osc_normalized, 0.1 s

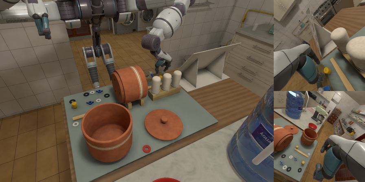R 535 -334 400, 1 -1 -100, 100 0 1, 29, tips 24 24 133, 25 92 135, 9 54 93. L 592 276 100, -18 0 -98, 0 -100 0, 23, tips 21 -28 153, 22 -88 154, 9 -55 93. Base. Camera 1314 -276 656, -68 35 -64, 44 90 2

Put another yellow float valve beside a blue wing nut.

[0.000, 0.000, 0.000, 0.000, 0.000, 0.000, 0.52, 0.000, 0.000, 0.000, 0.000, 0.000, 0.000, 0.000, 0.000, 0.000, 0.000, 0.000, 0.000, 0.000, 0.000, 0.000, 0.61, 0.000, 0.000, 0.000, 0.000, 0.000, 0.000, 0.000, 0.000, 0.000, 0.000, 0.000, 0.000]
